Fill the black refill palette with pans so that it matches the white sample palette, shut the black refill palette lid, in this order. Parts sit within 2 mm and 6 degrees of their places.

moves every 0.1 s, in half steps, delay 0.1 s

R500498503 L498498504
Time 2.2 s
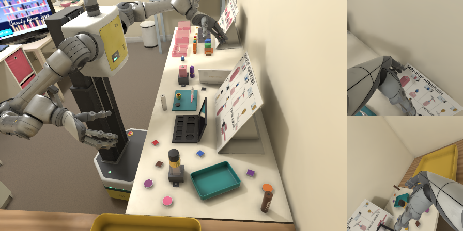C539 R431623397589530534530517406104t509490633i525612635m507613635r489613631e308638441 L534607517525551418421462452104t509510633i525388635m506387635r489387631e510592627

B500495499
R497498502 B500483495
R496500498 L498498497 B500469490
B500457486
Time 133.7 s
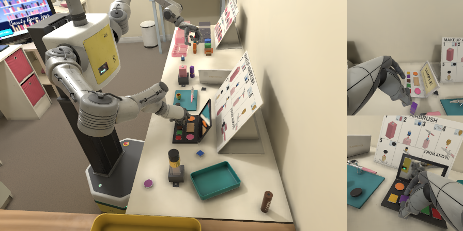C539 R485687469506593537599499485009t517533622i519568624m507548573r489544565e431599381 L513644587506582443401500489016t516472622i518427623m507453580r489456571e424565661

R499498498t499504499
Rt499504499
Rt499504499
Rt499504499
Rt499504499
Rt499504499
Rt499504499
Rt499504499
Rt499504499
R497498499501500497500t499504499
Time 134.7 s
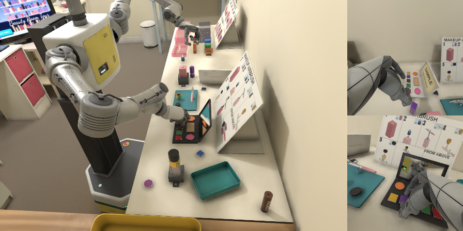C539 R485688469506593537599499485009t517533623i518568624m507548573r489544565e431600381 L513644587506582443401500489016t516472622i518427623m507453580r489456571e424565661

R497500499502500496500t499504499
R496504498504500495500t499504499
R496504498504500495500t499504498
R496504498t499504498
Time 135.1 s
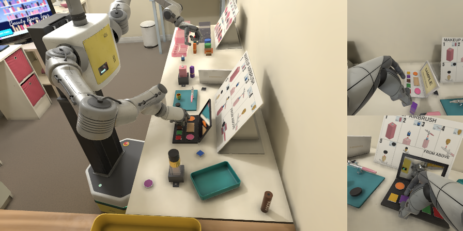C539 R485688469509592539599497485009t517533623i518568624m507548573r489544565e430601380 L513644587506582443401500489016t516472622i518427623m507453580r489456571e424565661

R499504498t499504499
R499506498t499503499
R497506499t499503499
R497504499t499504499
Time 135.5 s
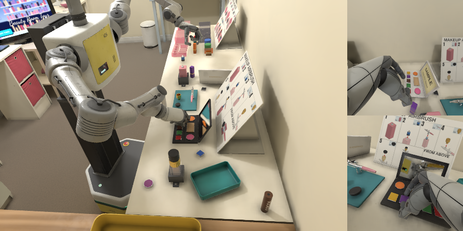C539 R485689469509592539599496485009t517533623i518568624m507548573r489544565e429603380 L513644587506582443401500489016t516472622i518427623m507453580r489456571e424565661

Rt499504499
Rt499504499
Rt499504499
Rt499504499
Rt499504499
R497500499t499503499
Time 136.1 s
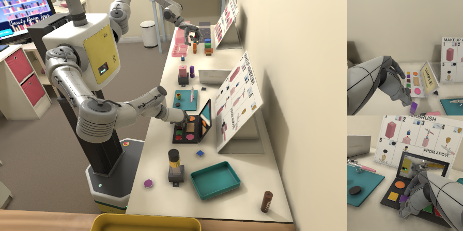C539 R485690469509592539599496485009t517533623i518568624m507548573r489544565e429604380 L513644587506582443401500489016t516472622i518427623m507453580r489456571e424565661

Rt499503499i500497499
Rt500501500i500499500
Rt500499500i500501500
hold
Rt500498500i500502500
Rt500497500i500503500m500500502r500500502
Ri500503500m500499505r500499504
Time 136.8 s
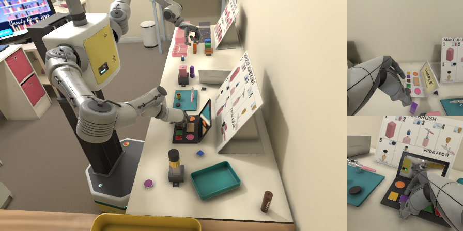C539 R485690469509592539599496485010t517532623i518569624m507548573r489544565e429604380 L513644587506582443401500489016t516472622i518427623m507453580r489456571e424565661

Rm500499505r500499505
Rm500500504
Rm500500503r500500502
Rr500500501
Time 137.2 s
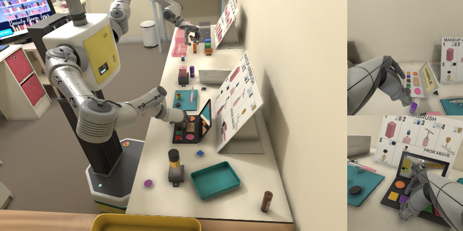C539 R485690469509592539599496485014t516530623i518572624m507547579r490543570e429604380 L513644587506582443401500489016t516472622i518427623m507453580r489456571e424565661

R497492499r500500501
R497482499
R499468498
R499456498
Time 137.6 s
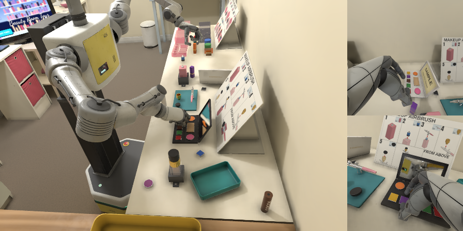C539 R485688469509592539599496485014t516530623i518572624m507547580r489543571e429603380 L513644587506582443401500489016t516472622i518427623m507453580r489456571e424565661

R497436499e499446498
R496422500e496430498
R497422499
R497434499
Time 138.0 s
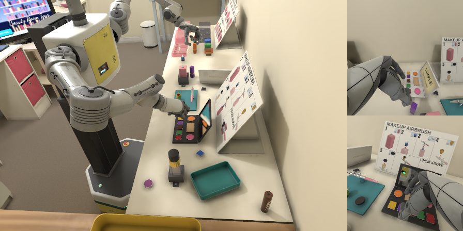C539 R485674469510592539599496485014t516529623i518572624m507547580r489543571e428592379 L513644587506582443401500489016t516472622i518427623m507453580r489456571e424564661

R499452498
R500470500
R497486499
R497494499
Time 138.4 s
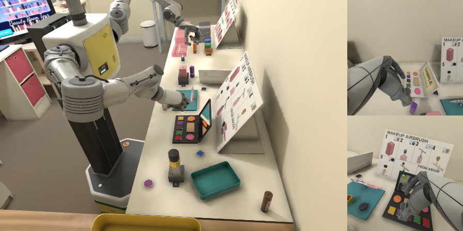C539 R485665469509592539599496485014t516529623i518572624m507547580r489543571e427584379 L513644587506582443401500489016t516472622i518427623m507453580r489456571e424564661

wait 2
Ri500501500
Rt501509502i499511503m499500506r500500502
Rt505530502i500534506m498511534r500499517
Rt510556492i503565492m497558555r496527551
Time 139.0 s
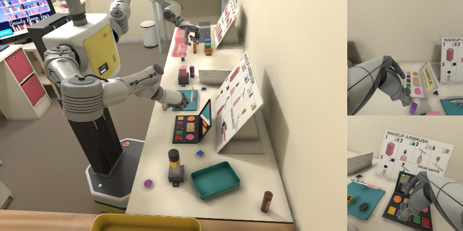C539 R485665469509592539599496485014t516531623i518575625m507547581r489543571e427583379 L513644587506582443401500489016t516472622i518427623m507453580r489456571e424564661

Rt512561481i506563483m498605532r493582551
Rt509545479i508541481m500606495r492606520
Rt505523484i508516489r495588483
Rt502510491i506507494m501514490r499532484
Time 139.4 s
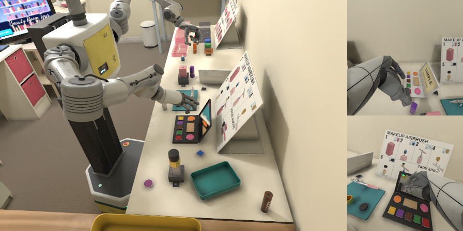C539 R485665469509592539599496485034t528593612i523645614m504642629r483615630e427583379 L513644587506582443401500489016t516472622i518427623m507453580r489456571e424564661

Rt500499500i499492508m500492506r500507494
Rt498488500i491459525m499452522r501479513
Rt495469495i490425528m500406501r504426513
Rt494454485i495414514m502401462r507398477
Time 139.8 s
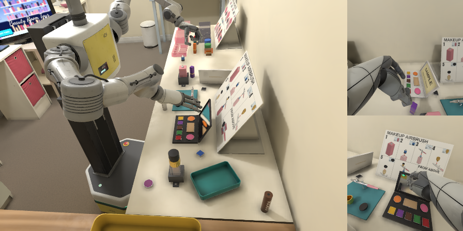C539 R485665469509592539599496485027t529599605i524638621m505646625r481646615e427583379 L513644587506582443401500489016t516472622i518427623m507453580r489456571e424564661

Rt495458484m502438449r507419450
Rt498476484i502469496m502480462r504466448
Ri500492498
Rt500496497i500496499m500498495r500500492
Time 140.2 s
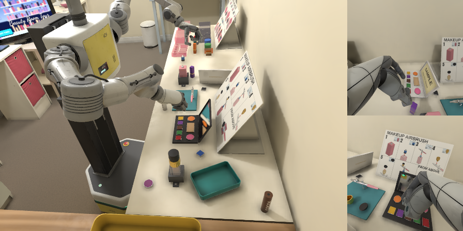C539 R485665469509592539599496485000t523551590i518555635m506549586r489543580e427583379 L513644587506582443401500489016t516472622i518427623m507453580r489456571e424564661

R499498498500498500500i500495499
R499488498501492497500i501496499m500500498
R499474498502484496500i500499500
R503462498504474495500
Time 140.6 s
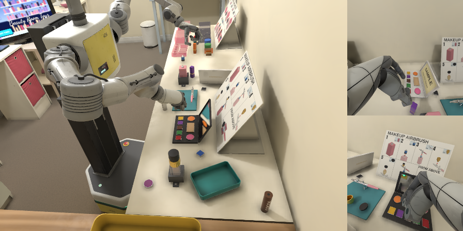C539 R485664469509591539599496487000t522548587i519551634m506547581r489543572e426582379 L513644587506582443401500489016t516472622i518427623m507453580r489456571e424564661

R512456497505466493500
R527460498505462493500e498428517
R537468500506462494500e524408542
R547476501508464493500e553382580
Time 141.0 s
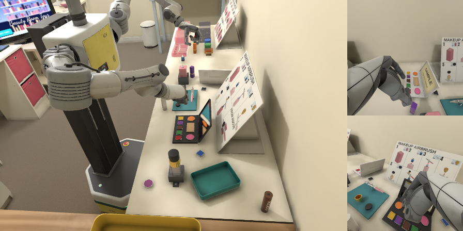C539 R488656469503590543599492510000t522547587i519551634m506547580r489543572e423571379 L512644587506582443401500489016t516472622i518427623m507453580r489456571e424564661

R555482498508466491500e579370621
R559486494506466490500e581398629
R554490494504464491500e570450601
R551496496503464494500e557494566
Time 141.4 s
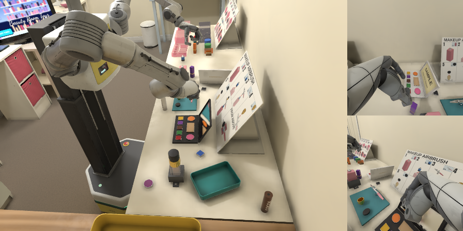C539 R499652469497588548593484534000t522547587i519551634m506547580r489543572e436548400 L513644587506582443401500489016t516472622i518427623m507453580r489456571e424564661

R551496496505464493500e551514549
R549498497505466493500
R551496500505466493500
R552498502505466493500
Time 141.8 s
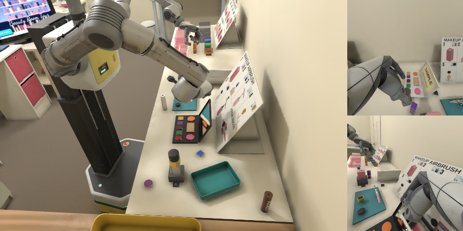C539 R510652468489587549579478557000t522547587i519551634m506547580r489543572e447549412 L513644587506582443401500489016t516472622i518427623m507453580r489456571e424564661

R552500502505466493500
R551504500505464493500
R547510498505464493500
R537524500507466492500
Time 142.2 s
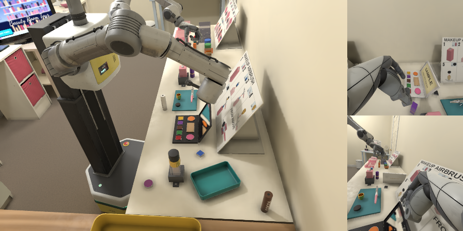C539 R521652469480586547560473575000t522547587i519551634m506547580r489543572e456560419 L513644587506582443401500489016t516472622i518427623m507453580r489456571e424564661

R523538500507468492500e543594538
R509548499505472493500
R500550500503478494500
R496546500502486496500
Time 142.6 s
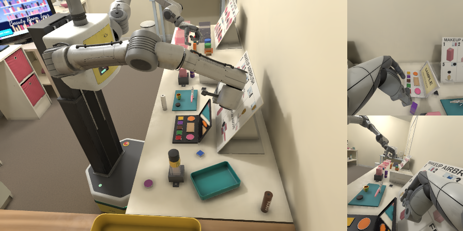C539 R527659469473585545539467586000t522547587i519551634m506547580r489543572e465577426 L513644587506582443401500489016t516472622i518427623m507453580r489456571e423564661

R496538500
R495528499
R495520499
R496510500
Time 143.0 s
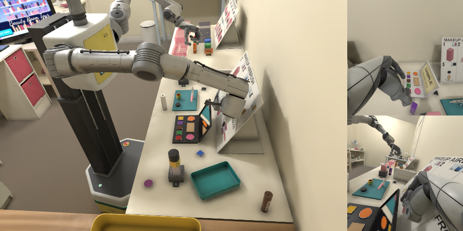C539 R527668469471585544533466588000t522547587i519551634m506547580r489543572e467587428 L513644587506582443401500489016t516472622i518427623m507453580r489456571e423564661

hold
hold
hold
R490494499
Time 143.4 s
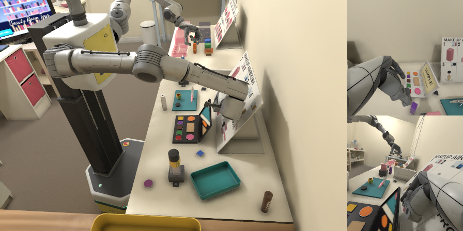C539 R527669469471585544533466588000t522547587i519551634m506547580r489543572e467588428 L513644587506582443401500489016t516472622i518427623m507453580r489456571e423564661

R486492499
R481490499
R478488501
R471486503
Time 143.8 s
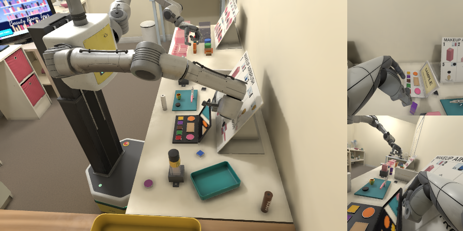C539 R524668469472585544533466588000t522547587i519551634m506547580r489543572e466585427 L513644587506582443401500489016t516472622i518427623m507453580r489456571e423564661

R464484502
R455484503
R447486505i500502501
R445492504
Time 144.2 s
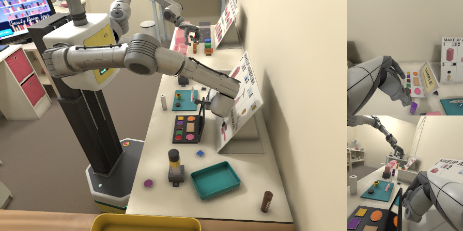C539 R517666470472585544533466588000t522547587i519551634m506547580r489543572e463577423 L513644587506582443401500489016t516472622i518427623m507453580r489456571e423564661

R442498504502500499500
R436506505506500499500
R431514505510500497500
R430524503511500496500e484510468
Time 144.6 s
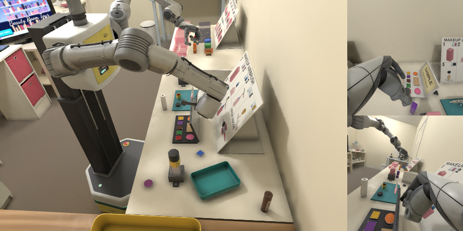C539 R504666471473584546533463587000t522547587i519553635m506547580r489543572e459570417 L513644587506582443401500489016t516472622i518427623m507453580r489456571e424564661

R435532503511498496500e487522470
R439540503512498497500i500499500
R446548503512500497500
R453554502511500496500
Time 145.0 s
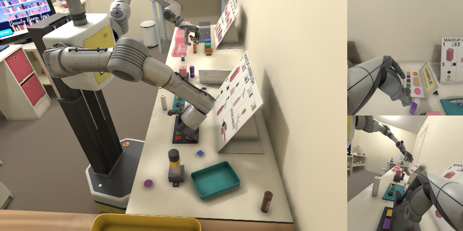C539 R491674472475581553532455583000t522547587i519553635m506547580r489543572e455574409 L513644587506582443401500489016t516472622i518427623m507453580r489456571e424564661

R463554500510500497500
R475546501
R485534502
R491522501
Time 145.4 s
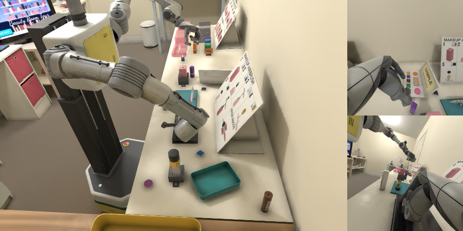C539 R485684473477578558531450581000t522547587i519551634m506547580r489543572e454585404 L513644587506582443401500489016t516472622i518427623m507453580r489456571e424564661

R495516499
R496508498
hold
hold
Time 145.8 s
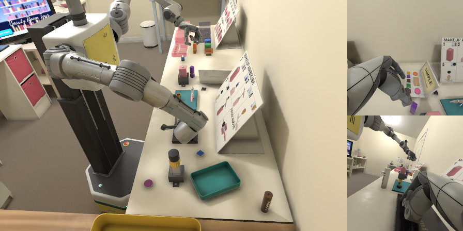C539 R484687473477578558531450581000t522547587i519552635m506547580r489543572e454588404 L512644587506582443401500489016t516472622i518427623m507453580r489456571e424564661

hold
R498494501
R498478501i499500500
R497450499
R495428499i500501500e490438499
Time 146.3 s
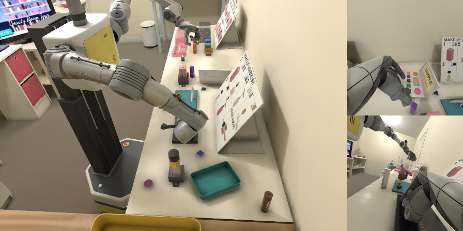C539 R484685473477578557531450581000t522547587i519551634m506547580r489543572e454587404 L513644587506582443401500489016t516472622i518427623m507453580r489456571e424564661

R482412497e482422497
R466410497
R440424493i500499500
R419442492i500498500
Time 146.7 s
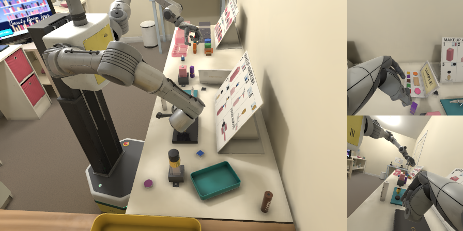C539 R481668473477579557531450581000t522547587i519552634m506547580r489543572e449571402 L513644587506582443401500489016t516472622i518427623m507453580r489456571e424564661

R406458490i500499500
R403468489i500501500
R408474489e454470473
R419478492e461474481
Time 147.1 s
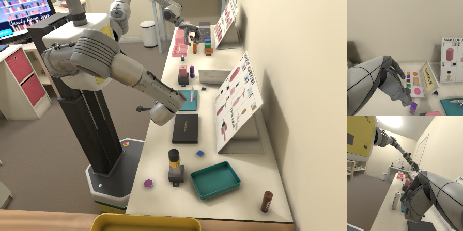C539 R463659471478579557531450581000t522547587i519551634m506547580r489543572e437560394 L513644587506582443401500489016t516472622i518427623m507453580r489456571e424564661

R440484496i500502501
R461490497i500502501
R482494497
R494498497500498500500
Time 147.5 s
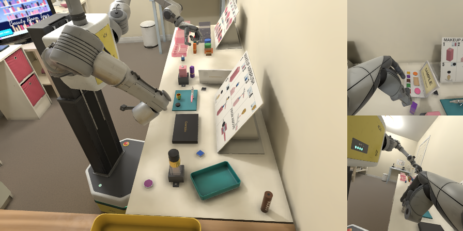C539 R450655470477579557531450581000t522547587i519550634m506547580r489543572e430556390 L513644587506582443401500489016t516472622i518427623m507453580r489456571e424565661

hold
hold
hold
hold
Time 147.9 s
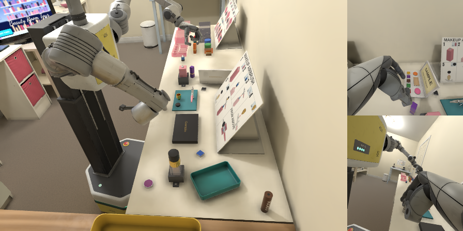C539 R449655470477579557531450581000t522547587i519551634m506547580r489543572e429555390 L513644587506582443401500489016t516472622i518427623m507453580r489456571e424565661

hold
hold
hold
hold
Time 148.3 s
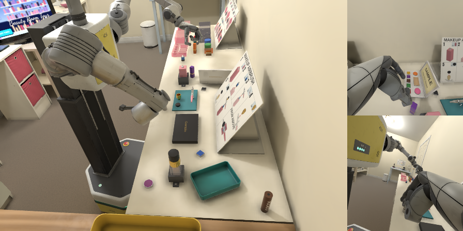C539 R449655470477579557531450581000t522547587i519551634m506547580r489543572e429555390 L513644587506582443401500489016t516472622i518427623m507453580r489456571e424565661

hold
hold
hold
hold
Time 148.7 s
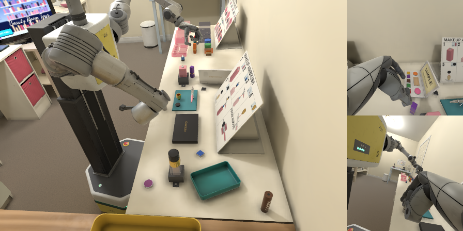C539 R449655470477579557531450581000t522547587i519551634m506547580r489543572e429555390 L513644587506582443401500489016t516472622i518427623m507453580r489456571e424565661

done
